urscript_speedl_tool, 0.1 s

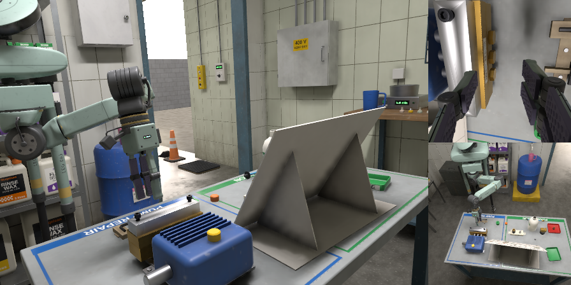R -160 236 659, 14 98 -13, -63 19 75, 49. Base. Camera 361, -1 20 98, 100 6 0

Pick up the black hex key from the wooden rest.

speedl(in_tool([0.009, 0.272, 0.033, 0.67, -0.05, 0.01]), a=5)
rq_move(223)
set_base([0.000, 0.000, 0.00])
